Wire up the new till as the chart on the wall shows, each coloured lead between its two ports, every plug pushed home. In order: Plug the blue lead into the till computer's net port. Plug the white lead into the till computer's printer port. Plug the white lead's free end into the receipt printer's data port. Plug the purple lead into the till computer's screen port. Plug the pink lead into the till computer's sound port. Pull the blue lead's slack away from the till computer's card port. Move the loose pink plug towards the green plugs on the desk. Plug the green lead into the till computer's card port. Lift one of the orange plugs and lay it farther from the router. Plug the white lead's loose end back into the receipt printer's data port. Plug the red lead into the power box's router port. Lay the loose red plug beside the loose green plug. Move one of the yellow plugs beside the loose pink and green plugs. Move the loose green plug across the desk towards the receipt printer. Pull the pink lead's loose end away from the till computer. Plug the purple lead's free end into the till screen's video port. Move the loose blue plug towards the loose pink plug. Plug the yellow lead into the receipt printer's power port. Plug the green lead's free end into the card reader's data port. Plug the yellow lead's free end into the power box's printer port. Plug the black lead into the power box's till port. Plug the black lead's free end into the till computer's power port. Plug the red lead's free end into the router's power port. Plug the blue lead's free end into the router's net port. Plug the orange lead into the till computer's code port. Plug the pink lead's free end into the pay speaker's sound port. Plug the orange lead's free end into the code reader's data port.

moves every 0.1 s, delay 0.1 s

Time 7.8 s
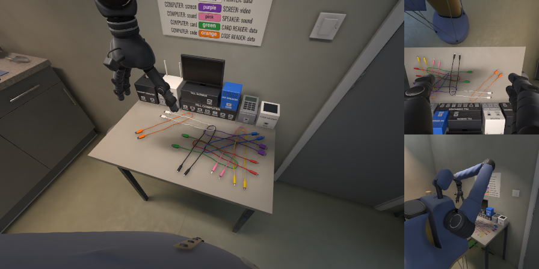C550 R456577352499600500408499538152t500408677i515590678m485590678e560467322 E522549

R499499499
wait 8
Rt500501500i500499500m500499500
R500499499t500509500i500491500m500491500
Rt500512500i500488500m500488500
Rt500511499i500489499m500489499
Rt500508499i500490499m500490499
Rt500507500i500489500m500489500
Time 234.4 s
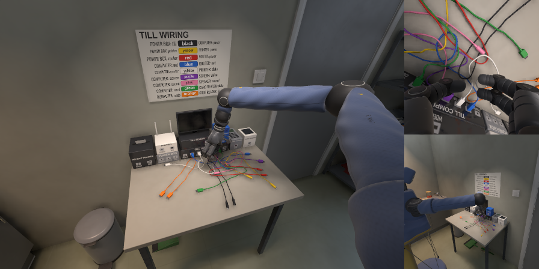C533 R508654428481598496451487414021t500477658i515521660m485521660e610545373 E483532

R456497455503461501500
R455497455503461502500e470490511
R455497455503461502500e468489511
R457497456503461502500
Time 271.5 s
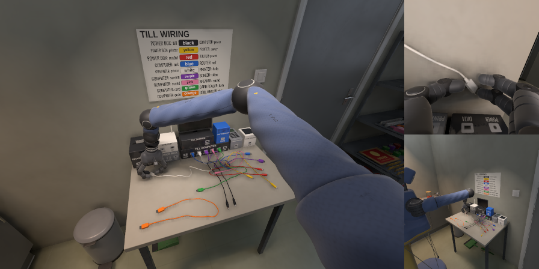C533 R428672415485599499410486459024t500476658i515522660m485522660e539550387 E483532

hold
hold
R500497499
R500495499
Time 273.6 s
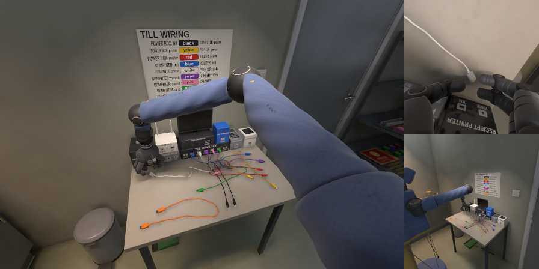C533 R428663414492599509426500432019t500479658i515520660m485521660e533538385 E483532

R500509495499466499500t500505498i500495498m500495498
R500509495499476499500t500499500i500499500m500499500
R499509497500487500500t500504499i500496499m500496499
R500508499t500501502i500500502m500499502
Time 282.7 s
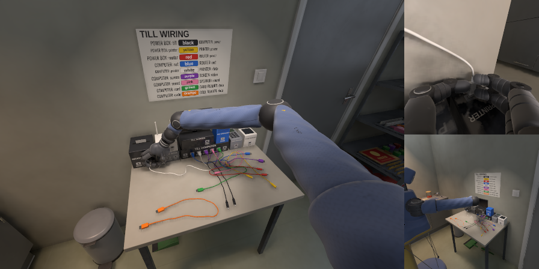C533 R422667429443582497421445473006t500486658i515512661m485516662e567568387 E483532

R497497507
R496497509
hold
hold
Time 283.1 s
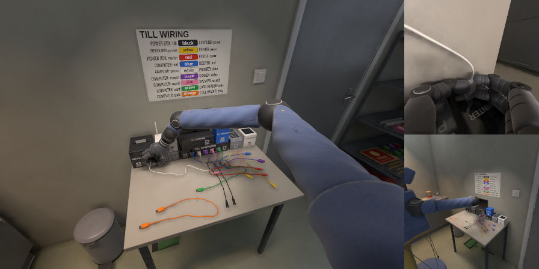C533 R421667430443582497421445473006t500485658i515512661m485516662e565568387 E483532

hold
R498497507
R498497509
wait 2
R499498505
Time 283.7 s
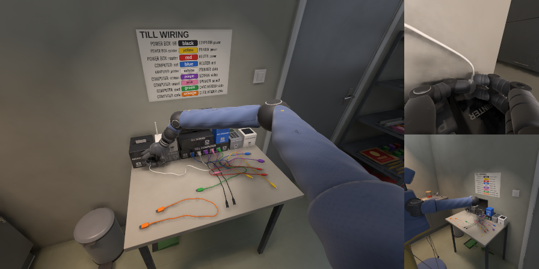C533 R421667431443582497421445473006t500485658i515512661m485516662e565568387 E483532

R500497501
R502497495500499498500
R505497487501497495500
R507497479503490487500
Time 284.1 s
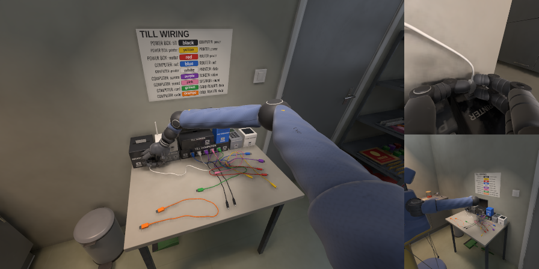C533 R423667428445584497420447471006t500485658i515512661m485516662e566566386 E483532

R509497475505483479500e452458503
R509500477507479476500e439453501
R510504481507479477500
R509507485506482482500
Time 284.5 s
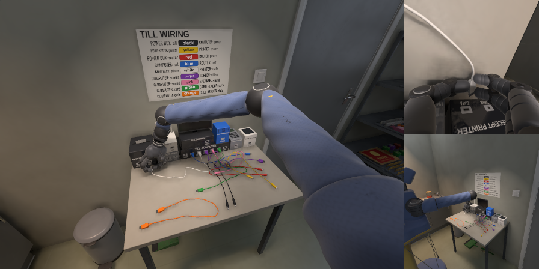C533 R428669419473596494420474446006t500485658i515512661m485516662e548550387 E483532

R507508490505486487500
R505507494503492493500
R501503497501497497500
R500501498
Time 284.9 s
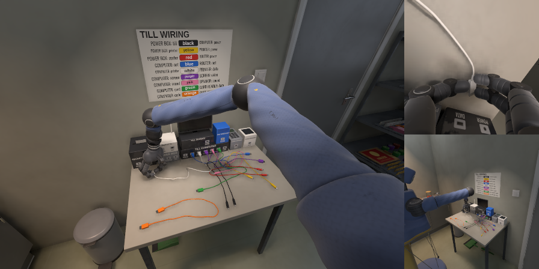C533 R430672417485599495426485435006t500485658i515512661m485516662e539547386 E483532

hold
R499499498500500499500
hold
Rt500509496i500492496m500490495
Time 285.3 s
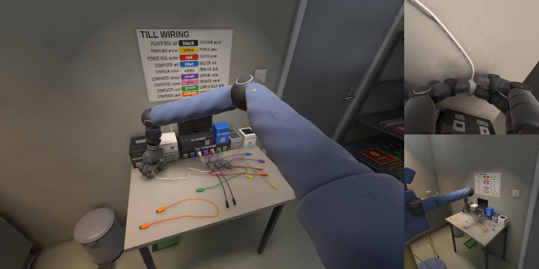C533 R430672416486599495425486435006t500485658i515512661m485516662e538546386 E483532

Rt500503499i500497499m500497499
Rt500499500i500501500m500501500
Rt500497500i500502500m500502500
Rt500496500i500504500m500504500
Rt500495500i500505500m500505500
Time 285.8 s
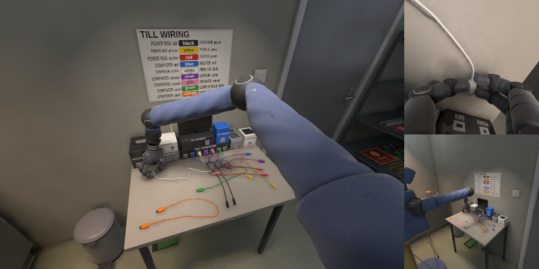C533 R430672416486599495425486435009t500484658i515514661m485518662e538546386 E483532

Rt500494500i500508499m500505499
Rm500503498
Ri500504499m500501498
hold
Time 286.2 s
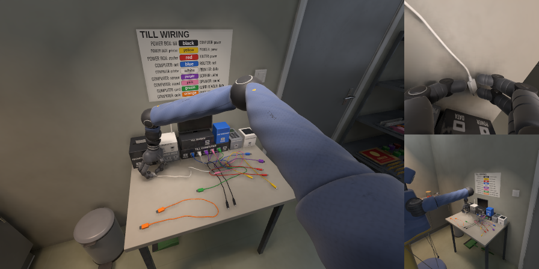C533 R430672416486599495425486435021t500478658i515521660m485522661e538546386 E483532

hold
Rt500500501m500499500
hold
R500496497
R500493496i500499500
